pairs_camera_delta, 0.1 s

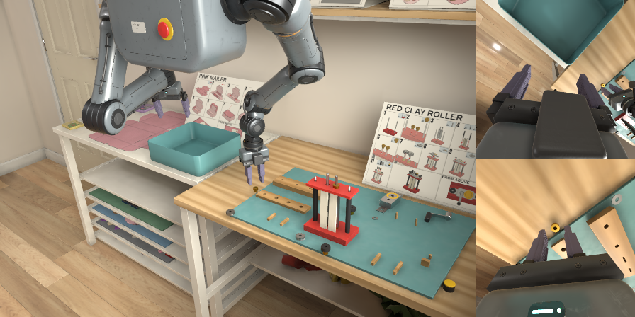R 61 75 1546, 7 90 43, 94 -21 28, 35. L -236 -166 1595, 13 76 64, 98 1 -21, 94. Base. Camera 783, -7 -90 -43

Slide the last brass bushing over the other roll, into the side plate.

R: position x=+0 y=+6 z=+3 | base forward=+0 left=+0 turn_left=+0.0
